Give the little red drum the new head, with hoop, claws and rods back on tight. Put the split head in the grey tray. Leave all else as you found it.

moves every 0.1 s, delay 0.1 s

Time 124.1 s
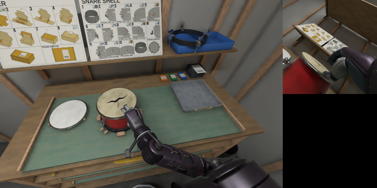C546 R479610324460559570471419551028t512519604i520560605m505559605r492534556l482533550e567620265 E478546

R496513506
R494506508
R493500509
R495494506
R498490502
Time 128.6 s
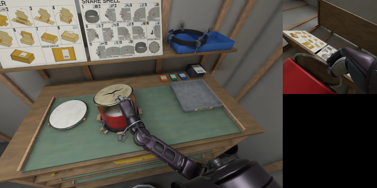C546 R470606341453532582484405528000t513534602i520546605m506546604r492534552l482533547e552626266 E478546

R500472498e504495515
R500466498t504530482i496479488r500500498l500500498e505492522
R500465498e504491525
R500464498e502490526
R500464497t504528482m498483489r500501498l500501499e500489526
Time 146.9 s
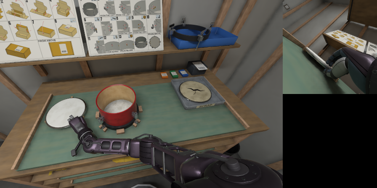C546 R406638331444559558459419542015t513525604i519552605m506553605r492534552l482534546e506615288 E478546

R502499492
R502500493
hold
R500500498
R500500499
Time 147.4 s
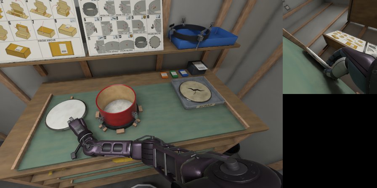C546 R407638328444559557459419542015t513526604i519552605m506553605r492534552l482534546e508617287 E478546

hold
Rr500500499
Rt500501500i500499500m500499500
Rt500499500i500501500m500501500r500500501
Rt500498500i500503500m500503500r500500501
Rt500496500i500504500m500504500
Rt500497500
hold
Ri500501500
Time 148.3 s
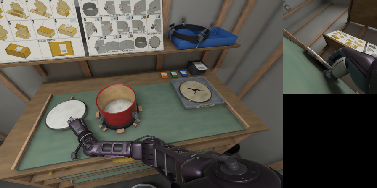C546 R407638328444559557458420542022t513522604i519556605m506557605r492534552l482534546e508617287 E478546

hold
hold
hold
R498500501
R496499504e496495506
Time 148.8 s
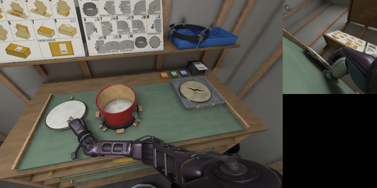C546 R407638328444559557458420542023t513522604i519557605m506557605r492534552l482534546e508617287 E478546

R494499507e493492508
R492499508e491491508
R492499507t500499500m500501500r500500502l500500501e490491506
R492499507i500501500e490491506
R494499506t500499500l500500501e492492504
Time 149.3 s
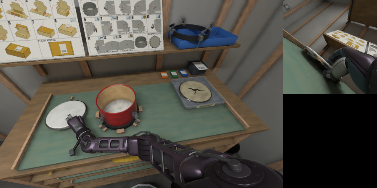C546 R404637332444559557459419542024t513521604i519557605m506558605r492534553l482534547e504613290 E478546

Rt500499500r500500502l500500501
Rl500500501
Rl500500501
Rl500500501
Rt500504500i500496500m499495500l501499502
hold
Rm500495500
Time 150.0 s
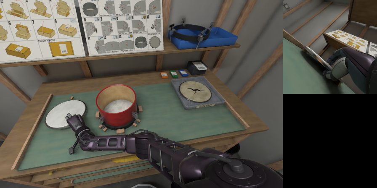C546 R403637333444559557458420542024t513521604i519558605m506557605r492534555l482533549e502611291 E478546

Rt500503501i500496501m500495500
Rt500498500m500499499
Rm500500499
Rt501518494i499493497m500491496r500500499l500500499
Rt504534485i498486493m499484492r500500497l500500498
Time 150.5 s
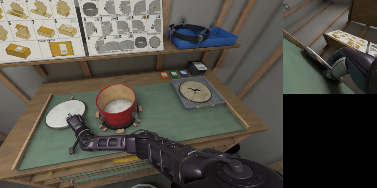C546 R403637333443559557459419542020t513521605i520553606m505553605r492534555l482533550e502611291 E478546

Rt505541477i497480490m499480489
R500501499500500500500t504534482m499477488l501500498
Rt504527486i499478490m499475486r500500498l501500498
Rt505524487r500500498
Rr500500498l500500498
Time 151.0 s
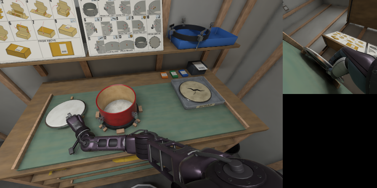C545 R403636333442556559460417540007t512534601i514553604m504554605r492534552l483533547e502611291 E478546

hold
R499503500t503525487m498474486r500500498l500500498
R499500500498500498500
R498495501499500499500e500496506
R498493501500500500500m498475485r499501498l500501499e500494509
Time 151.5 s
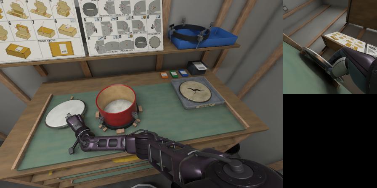C545 R403635333441555559461417539007t513534601i516552604m505553605r492534549l483533544e502611291 E478546

R498492501500500500500e500494509
R499490501500500501500e501495507
R499488500501500502500e501494508
R499486501502500502500t503523488m498479487r500501499l500501499e500492509
R499485501503500502500e500493508
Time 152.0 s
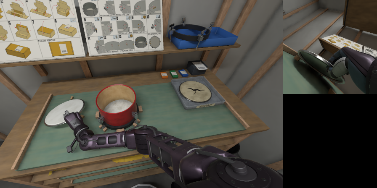C546 R402629333439550562465413535000t513536600i516547603m505548603r491535548l482534544e502608295 E478546

R499483501503500503500t502521489i500485492r500501499
R499483500503500504500t503523488i500484492m498481488l500501500
R499482500504500504500t503524487i498486493
R499482500505500504500t503526486i495490496m498481489
R499482500505500505500t503527485i496489496
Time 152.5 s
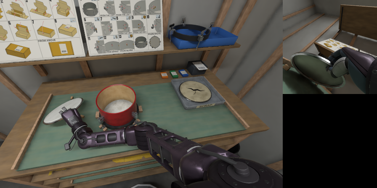C546 R402620334436541565471409529000t513536601i521544602m505545602r491536547l482535543e502606297 E478546

R499481500505500505500i495488494m498481487
R499478499504500504500t503525486i496484492
R500473499503500503500i497482490m498481486
R500464499502500502500i500479489m499483488
R500457499t501524486i496481490e504488514
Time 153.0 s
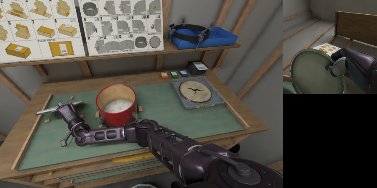C546 R402608334433532567477405523000t514537601i520546604m505543603r491536547l482535543e503604299 E478546

R500454499i496483491m498482487e503486515
R500456499e501486513
R500465499e500489509
R500476499e499492506
R500487499
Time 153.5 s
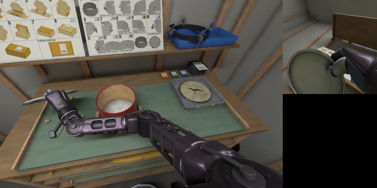C546 R402588334433532567478405523000t514537601i520546604m505543603r491536547l482535543e504598305 E478546

hold
hold
R500498498t500524486i496482490
R503487498500501501500
R510477498
R528479500501503500500e522497511
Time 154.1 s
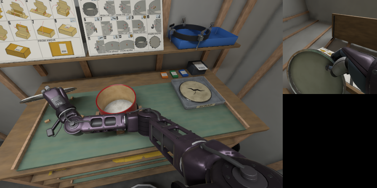C546 R402584334433531568478405523000t514537601i520546604m505543603r491536547l482535543e504597307 E478546

R547487502501505500500e537502512
R558494503500507500500e546506510
R560498503500507500500e548508506
R559500502500507500500t499524487m498482486e549506503
R559500503501507500500e550504501
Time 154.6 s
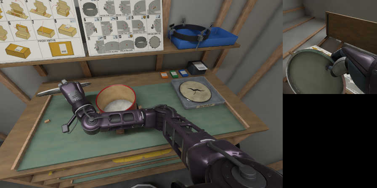C546 R424578336439531573480405524000t514537601i520546604m505543603r491536547l482535543e522598311 E478546

R559499503501507500500e551507494
R560499503500507500500e552509488
R559499503500507500500e553504487
R557501503500507501500e552497489
R547505502501506501500
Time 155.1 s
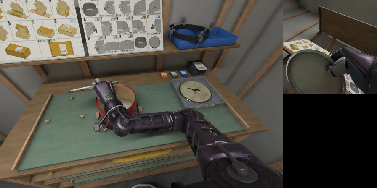C546 R455578337448532579483405526000t513537602i520546604m505543604r491536547l482535543e548601308 E478546

R535511502501504500500
R520516501
R508517500500501500500
R501512500
hold
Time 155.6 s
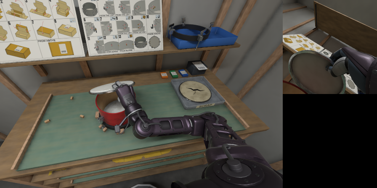C546 R471583339453531582485405527000t513536602i520545604m505543604r491536547l482535543e563600303 E478546

R499501499
hold
hold
R497503500t501525486i496484491m498481485
R495507502
hold
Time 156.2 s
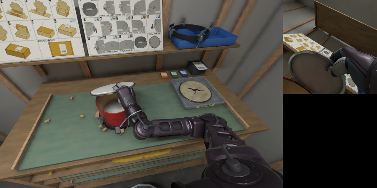C546 R471585339453531583485405527000t513536602i520545604m505543603r491536547l482535543e563601302 E478546

hold
hold
Rt500522488i497486492m498483486
R500501499t498515494i497489495m499486490
R500504497499500499500t498508497i499493497m499489493
